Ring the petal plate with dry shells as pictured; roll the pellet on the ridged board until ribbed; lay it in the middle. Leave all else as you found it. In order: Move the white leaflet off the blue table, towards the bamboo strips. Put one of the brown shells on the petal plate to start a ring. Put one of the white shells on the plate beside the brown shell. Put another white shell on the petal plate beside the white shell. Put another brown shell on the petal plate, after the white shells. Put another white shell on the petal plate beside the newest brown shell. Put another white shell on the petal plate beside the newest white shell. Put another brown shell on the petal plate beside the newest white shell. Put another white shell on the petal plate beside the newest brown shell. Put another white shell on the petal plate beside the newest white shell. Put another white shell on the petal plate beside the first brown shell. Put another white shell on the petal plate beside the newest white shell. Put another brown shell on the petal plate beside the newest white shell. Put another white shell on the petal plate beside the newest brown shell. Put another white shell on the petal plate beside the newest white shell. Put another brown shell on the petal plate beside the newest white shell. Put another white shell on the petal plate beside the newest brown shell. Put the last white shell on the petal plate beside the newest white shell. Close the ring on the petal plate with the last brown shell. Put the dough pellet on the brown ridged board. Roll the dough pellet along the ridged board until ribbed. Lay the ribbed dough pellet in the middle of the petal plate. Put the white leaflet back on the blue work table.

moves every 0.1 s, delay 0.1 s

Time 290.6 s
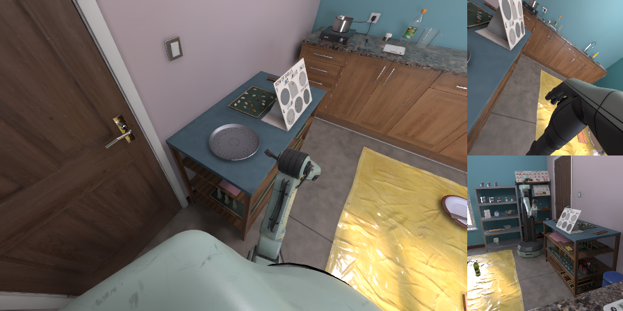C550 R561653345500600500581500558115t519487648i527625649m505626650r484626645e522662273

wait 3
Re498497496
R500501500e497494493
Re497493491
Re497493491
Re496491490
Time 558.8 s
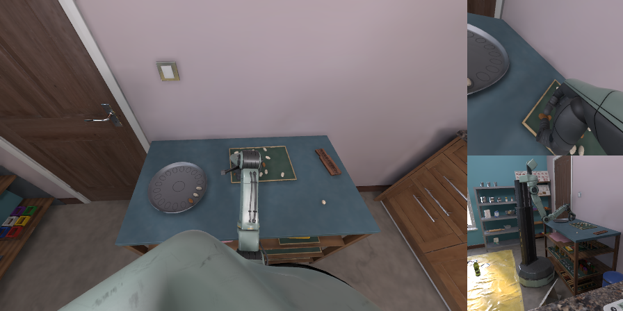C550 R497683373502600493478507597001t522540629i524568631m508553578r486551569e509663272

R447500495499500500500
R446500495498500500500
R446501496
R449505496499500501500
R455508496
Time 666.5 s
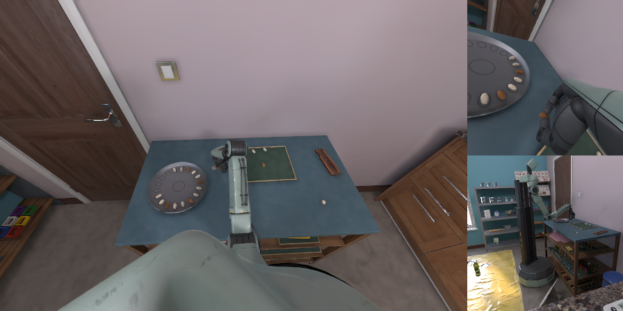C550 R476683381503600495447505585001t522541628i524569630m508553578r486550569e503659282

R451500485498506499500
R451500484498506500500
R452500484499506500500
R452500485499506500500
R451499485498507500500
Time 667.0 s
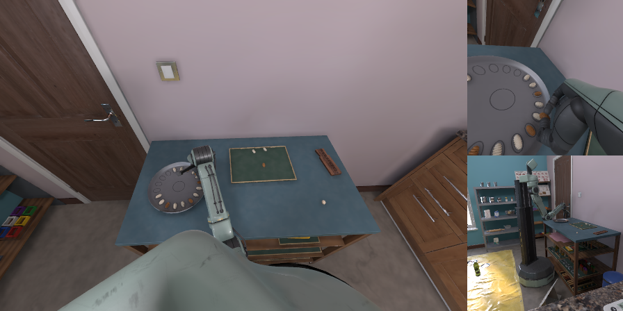C550 R449683372504600492458508590001t522541628i524569630m508553578r486550569e492659279

R451499485498507500500
R452500485499506500500
R452500484499506500500
R452501484498506500500
R454504485498506500500
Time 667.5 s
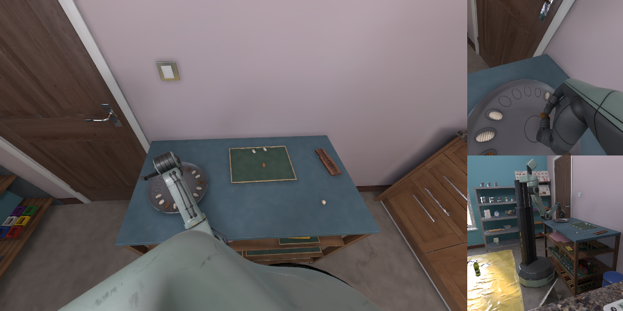C550 R422683364503599489470512595001t522541628i524569630m508553578r486550569e479655279

R459508487499505500500
R469511490500504500500
R480513494500503500500
R491517497
R498518499
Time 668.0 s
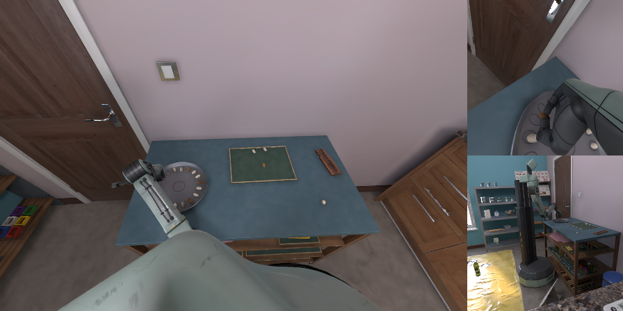C550 R405689358503599487478514597001t522541628i524569630m508553578r486550569e471653278

R500515499
R500510500
R500505500500500500500t500501500i500499500
R501502500t500499500i500501500
hold
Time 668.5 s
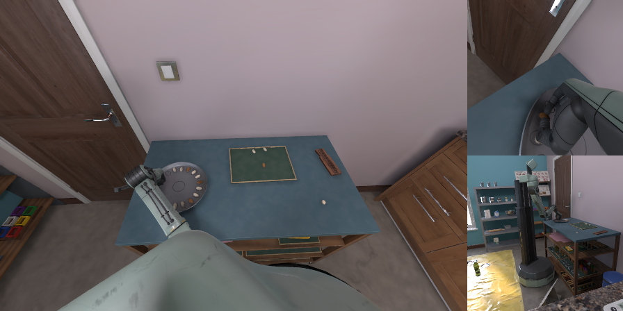C550 R404695358503599486478514597001t522541628i524569630m508553578r486550569e472653277

Rt500499500i500501500
R500499500t500499500i500501500
Rt500497500i499503500
Ri500502500
Rt500499500i499503500m500499505r500499504
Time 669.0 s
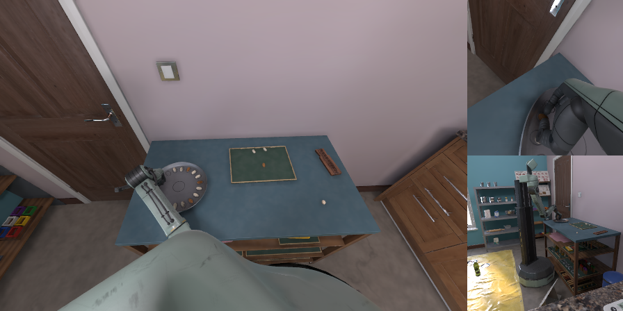C550 R405695358503599487478514597004t522539628i524572630m508553578r486550569e472653277

Ri500502500m500500507r500499507
Rm500500507
Rm500500506r501499506
Rm500500505
Rr500499503
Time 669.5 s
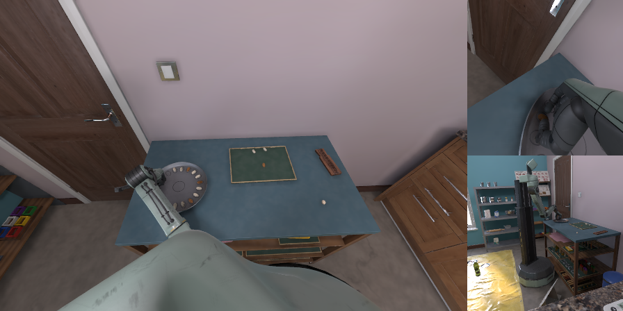C550 R404695358503599487478514597006t522538628i524574630m508552588r487548578e472653277

hold
R500499500r500500501
R500495500
R500490500
R500483499
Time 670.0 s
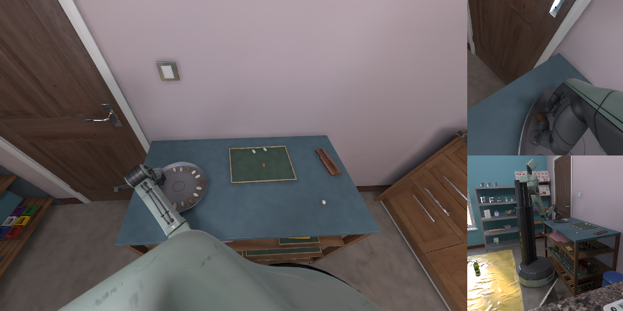C550 R404692358503599487478514597006t522538628i524574630m508553589r487548580e472653277

R502478500
R509477504500502500500
R518480508500505500500t500498500i499502500
R530484514500508501500t500497500i499503500
R540489518500511501500
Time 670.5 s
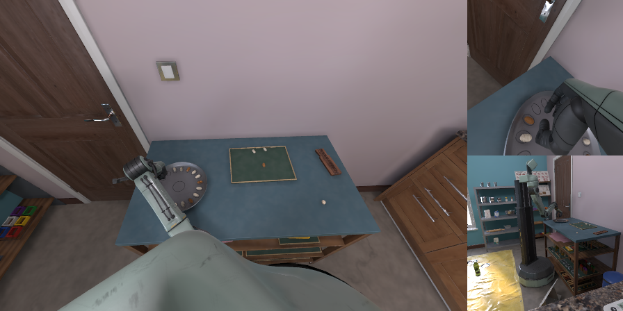C550 R415681363500599487487513598009t522536628i523576631m508553589r487548580e473653280

R546494520501513501500
R547498521501513500500
R547500521501513500500
R547501521501513500500
R548500521502513500500
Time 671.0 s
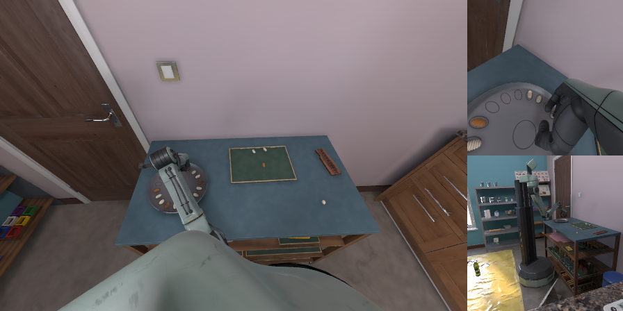C550 R438680373496599489510511599010t522536628i523577631m508553589r487548580e483655282

R548499521502513500500
R547500521502513500500
R546500521502513500500
R547500521502513500500
R547500521502513500500
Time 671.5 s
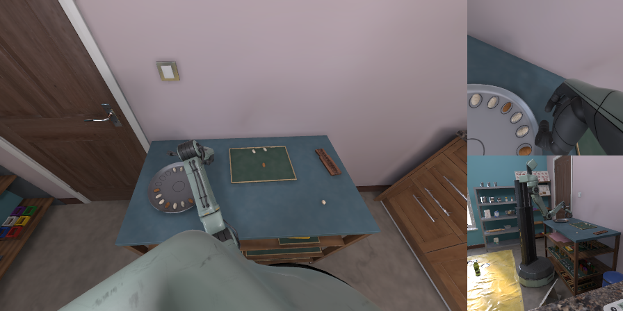C550 R464680385492600494534508594010t522536628i523577631m508553589r487548580e491655286

R547500521502513499500
R547500520502513499500
R547500520502513500500
R547499521502513500500
R546499521502513499500
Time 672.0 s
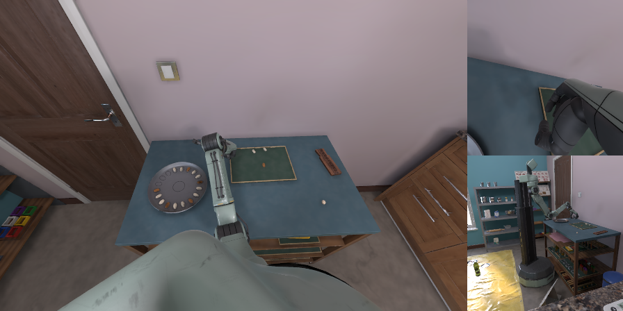C550 R490680397491600499556506582010t522536628i523577631m508553589r487548580e498653292

R546500521502513499500
R546500521502513499500
R547500521502513499500
R546500521502513499500
R546500521502513499500
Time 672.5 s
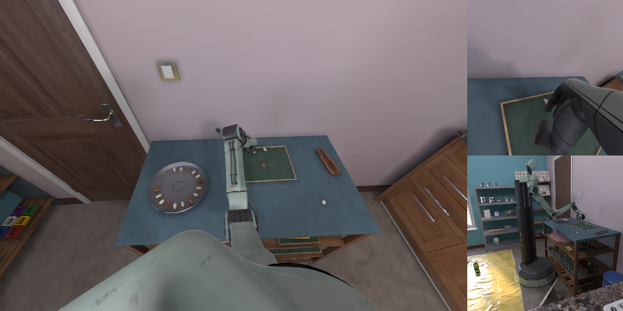C550 R516680410492600503575504566010t522536628i523577631m508553589r487548580e506646302

R546499520502514499500
R546499520502513499500
R543499520502512498500
R539500518502511498500
R529500513502509499500
